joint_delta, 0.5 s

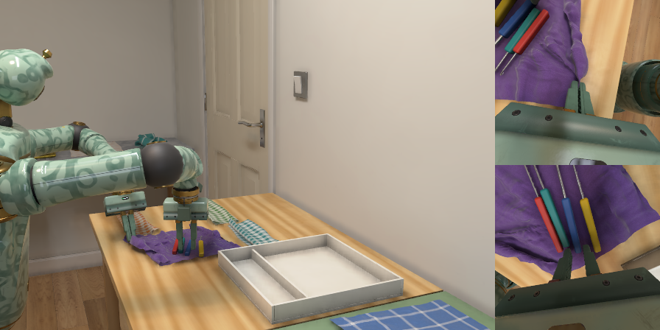R joints 116 18 -107 90 -108 91 -23, 552 -59 31, -1 0 -100, 91 -41 -1, 22. L joints 106 51 -103 129 -111 58 -29, 435 89 19, 4 -50 -87, -100 0 -5, 2. Torso joints 169. Base. Camera 189 -1307 521, 39 90 -21, 92 -40 -1

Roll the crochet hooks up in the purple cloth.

R485502494496492486503500 L500500500500500500500502 B500500500
